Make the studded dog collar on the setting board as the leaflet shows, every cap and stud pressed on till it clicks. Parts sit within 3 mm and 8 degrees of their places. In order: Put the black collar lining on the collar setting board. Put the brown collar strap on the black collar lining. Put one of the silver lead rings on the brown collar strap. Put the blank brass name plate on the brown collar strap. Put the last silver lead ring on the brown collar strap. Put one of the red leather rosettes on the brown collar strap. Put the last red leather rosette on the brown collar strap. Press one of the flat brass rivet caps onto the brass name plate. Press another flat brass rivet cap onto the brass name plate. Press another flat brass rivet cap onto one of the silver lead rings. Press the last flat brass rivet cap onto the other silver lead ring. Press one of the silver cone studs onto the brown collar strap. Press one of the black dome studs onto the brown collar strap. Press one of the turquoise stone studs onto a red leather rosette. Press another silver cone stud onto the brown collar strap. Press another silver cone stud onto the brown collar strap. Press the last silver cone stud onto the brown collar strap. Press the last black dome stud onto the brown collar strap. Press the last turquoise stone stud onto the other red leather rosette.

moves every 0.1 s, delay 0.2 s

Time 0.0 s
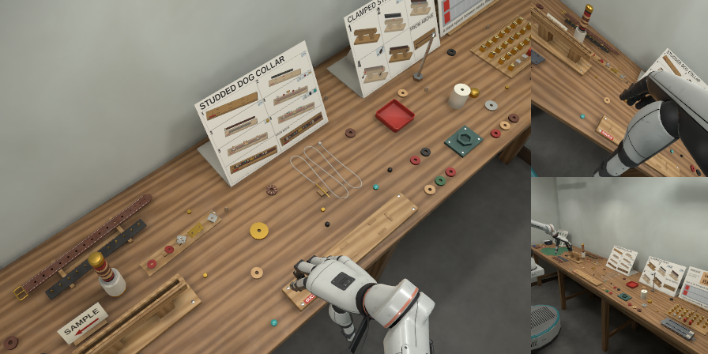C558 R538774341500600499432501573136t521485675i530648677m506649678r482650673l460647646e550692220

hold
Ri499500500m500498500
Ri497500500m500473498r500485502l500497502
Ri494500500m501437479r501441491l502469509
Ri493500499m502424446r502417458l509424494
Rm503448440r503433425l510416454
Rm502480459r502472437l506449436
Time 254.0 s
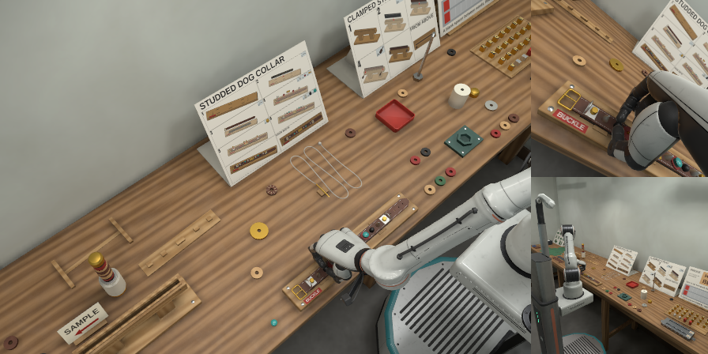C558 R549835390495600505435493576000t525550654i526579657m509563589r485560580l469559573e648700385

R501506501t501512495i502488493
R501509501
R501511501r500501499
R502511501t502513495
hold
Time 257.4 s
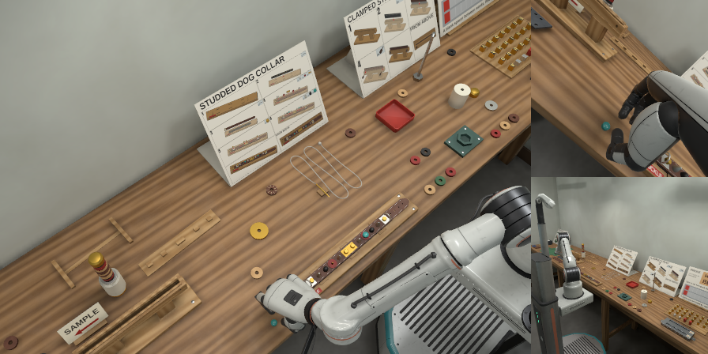C558 R515835355495600505423493563009t524545655i525589657m509561605r486557594l470555585e629719370

R501499500
hold
R500501500
R496506499
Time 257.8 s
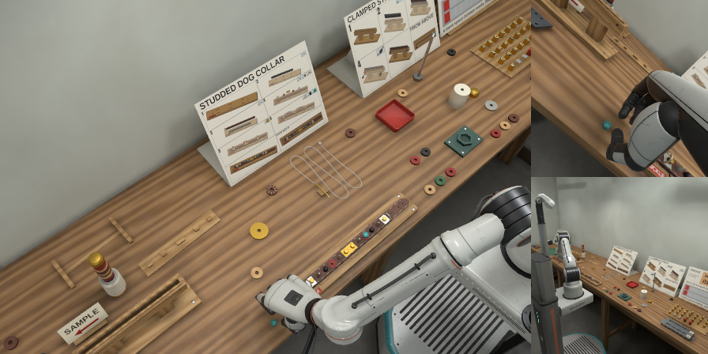C558 R515835355494600505423493563009t524545655i525589657m509561605r486557594l470555585e629719370

R494510498
R495513498
R497511498
R500511499
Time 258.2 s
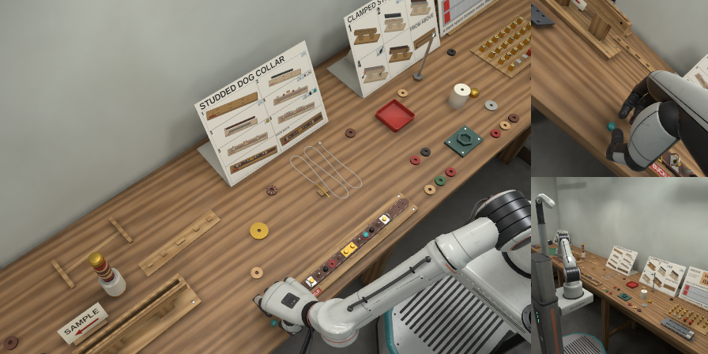C558 R513839354495600505423493563009t524545655i525589657m509561605r486557594l470555585e626723369

R501508500
hold
R501501501499500500500
hold
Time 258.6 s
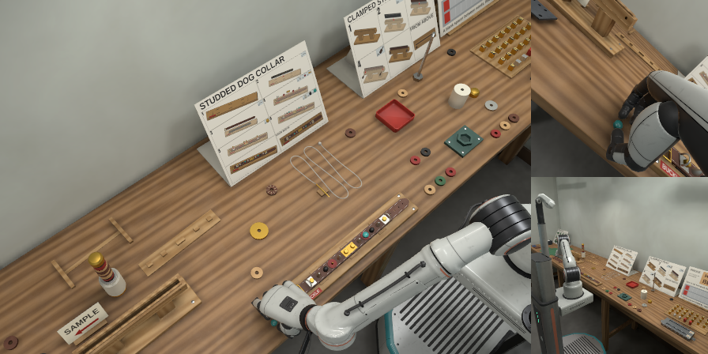C558 R513842353494600505423493563009t524545655i525589657m509561605r486557594l470555585e625724369

Rt501500500
Rt501503500i501495500
R501499501t501504500i501494500
R501498501t500504500i501494499
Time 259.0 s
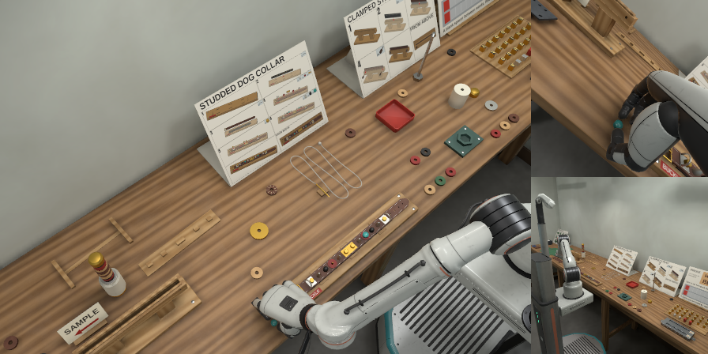C558 R513842353495600504423493563008t524545654i525588657m509561605r486557594l470555585e625724369

Rt500503500i501494499
R501498500t500503500
R501498500t500500499i500499499
Rt500502498i500498498m500500497r500500497l501501498
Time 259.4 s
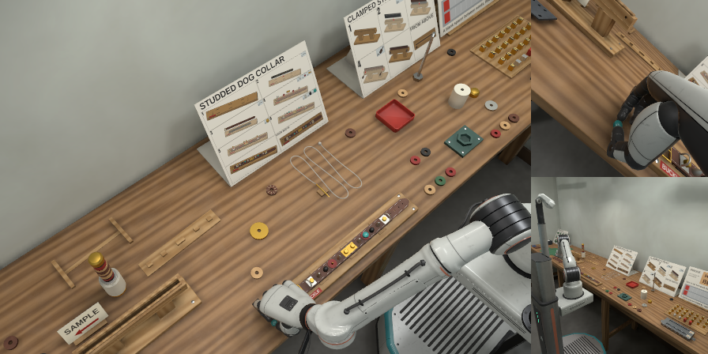C558 R513842354495600504423493564002t524549655i526582657m509561605r486557594l470555585e625724369

Rm500500495r500500496l501501496
Rt500503499i500496499r500500496
Rm500500496r500500496l500500496
Rm500500496r500501496
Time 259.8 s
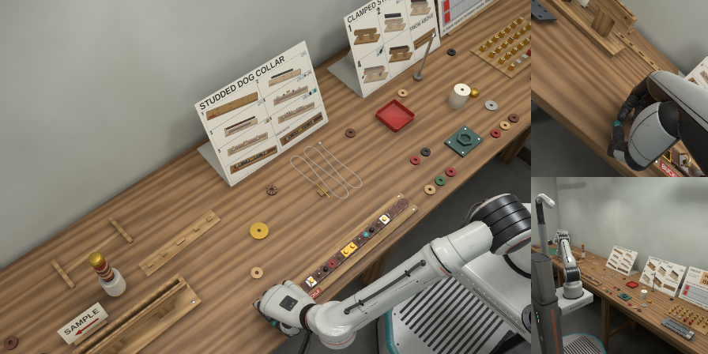C558 R513842353495600504423493564001t524549654i526581656m509562601r486557590l470556581e625724369

Rt501504499i501496499m500500496r500501496l500501497
Rt501505498i501495498m500500496r499501497l500501497
R501496500t501506498m500501496r499501497l501501497
R501488500t501507498i501494498m500501496r500501496l500501497
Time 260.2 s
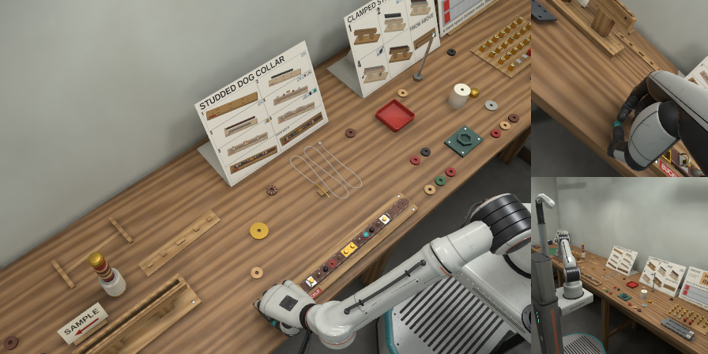C558 R513842354495600504423493564001t524549654i526581657m509562595r486558585l469557577e625724369

R501480501
R502474501i501494497m500501497r500501497l500501498
R503474503
R506474506m500501498r499502498l500501498
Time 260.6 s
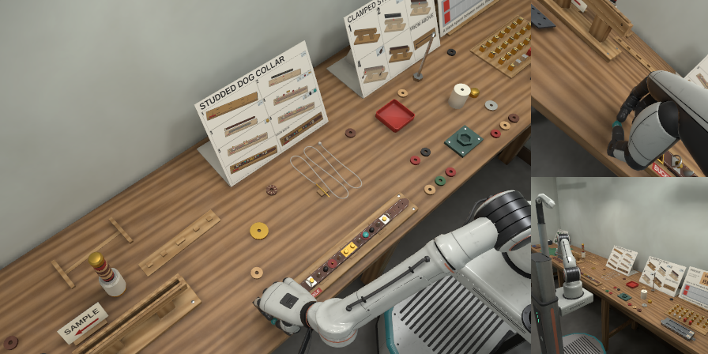C558 R513835354494600504423493564001t525550655i526581657m509563591r486559581l469558574e628721370

R512478512500501500500
R521481519500503500500
R528486526500504500500
R534490533500504499500
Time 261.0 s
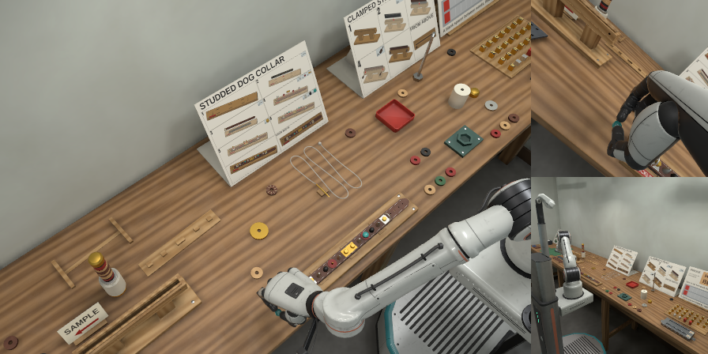C558 R518825358494600504424493565002t525549655i526581657m509564589r486561580l468560572e634713374

R539494537501504499500
R540498538501505499500
R540500539500505499500
R540503538500505499500
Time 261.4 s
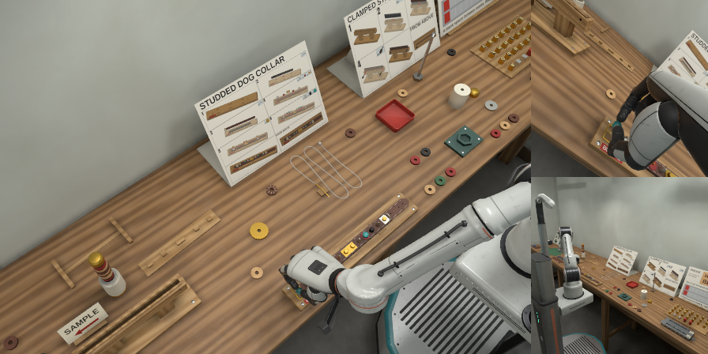C558 R534822374494600504429493570002t525549655i526581657m509564589r486561579l468560572e645702381

R539504537501505499500
R538506536501505499500
R532508530501504499500
R521513520
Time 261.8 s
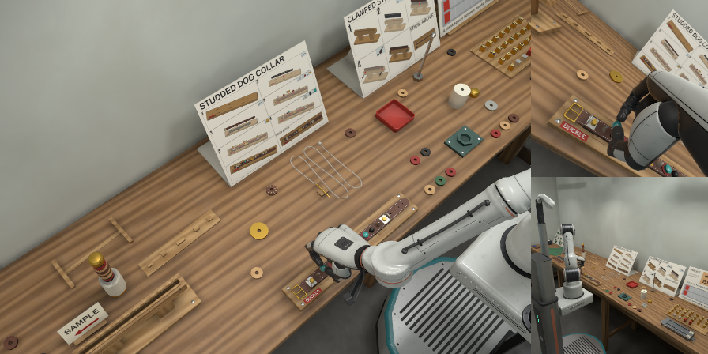C558 R550824390494600504433493574002t525549655i526581657m509564589r486561579l468560572e656696387

R510514509
R503508503
hold
hold
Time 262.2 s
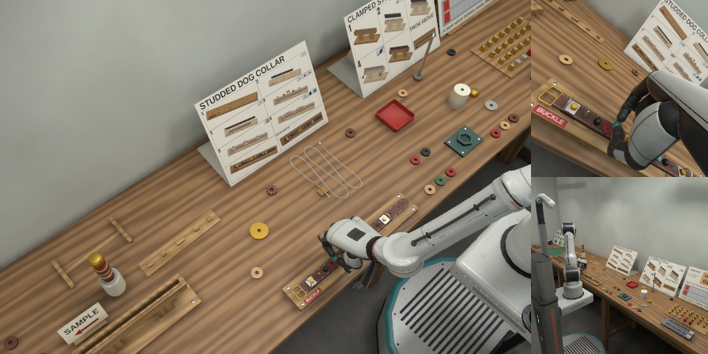C558 R556829395495600505435493576002t525549655i526581657m509564589r486561579l468560572e657695389

hold
R499504498
R497508496
R497509498
R499506500
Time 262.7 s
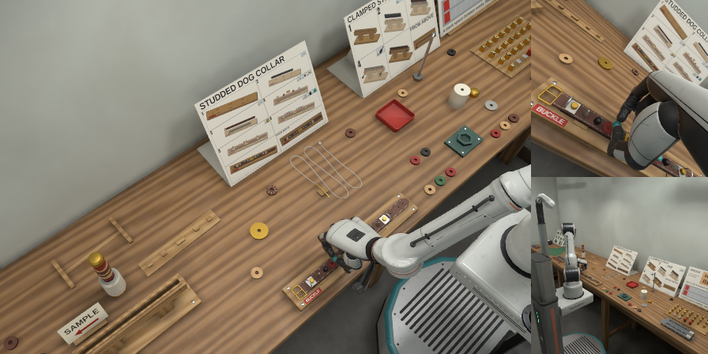C558 R556830394495600505435493576002t525549655i526581657m509564589r486561579l468560572e655696388

R501505501
R501504501
hold
R501501501
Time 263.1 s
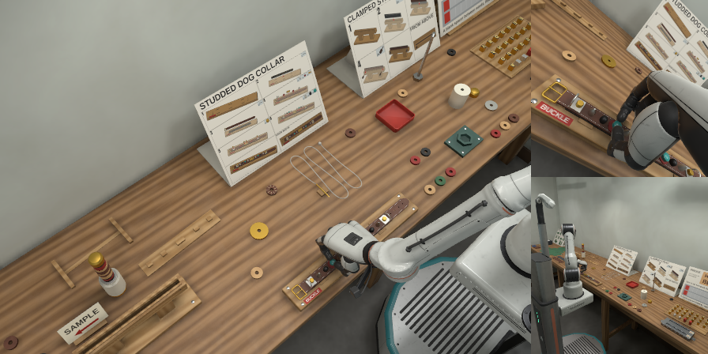C558 R555833394495600506435493576002t525549655i526581657m509564589r486561579l468560572e653697387

hold
hold
R501504501t501510495i502491496m500500501l501500501
R501508501t501513494i502489495
R501511501l501500500
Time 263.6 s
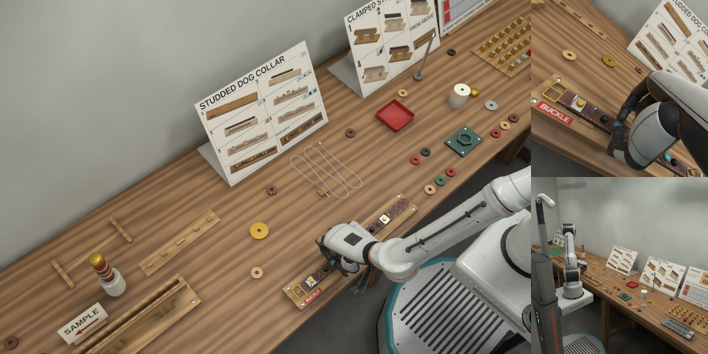C558 R555834394495600505435493576002t525549655i526581657m509564589r486561580l469560572e652697387

R501513501m500500499
Rt501513495i502488494
R501512501
hold
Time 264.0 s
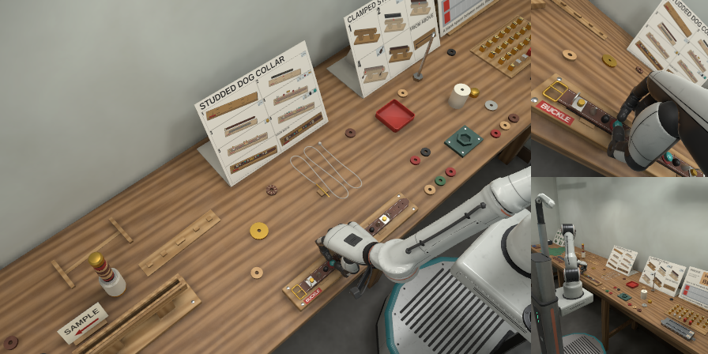C558 R554834394494600505435492576002t524549653i526581656m509564589r486561580l469560572e652698387

hold
R502507501t501510497i501491496
R502504501t500503499i500497499
R502503501t500499500i500501500
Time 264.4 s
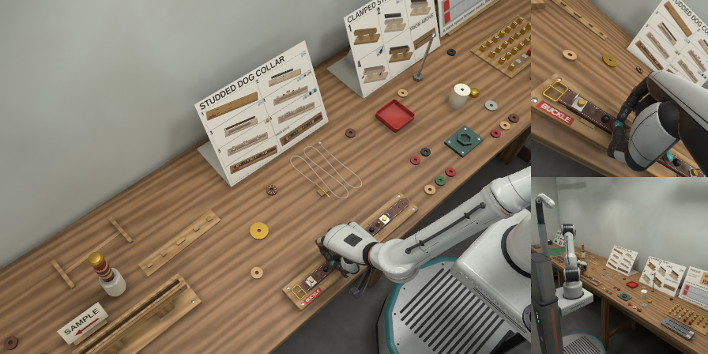C558 R554834394494600505435492576002t524549653i526581656m509564589r486561580l469560572e652698387

Rt500498500
Rt500497500i500502500
Rt500497500i500503500
Rt500497500i499503500
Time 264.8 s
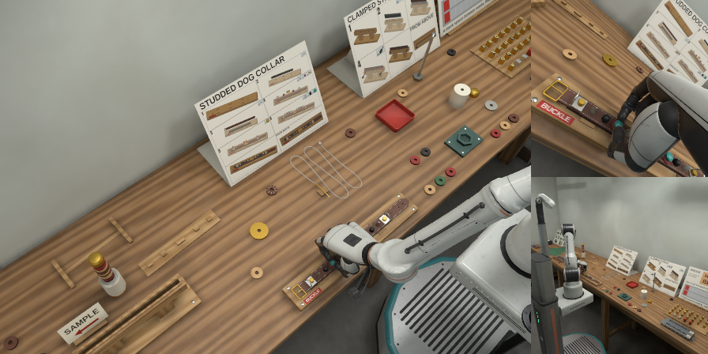C558 R554835394495600505435493576005t524547653i526582655m509564589r486561580l469560572e652698387

Rt500499500i499503500
R501498501t500498501
R501491501t500492502i499510501m500498507r500498506l500499502
R501482501t499487503i498514501m500497510r501498505l500497507
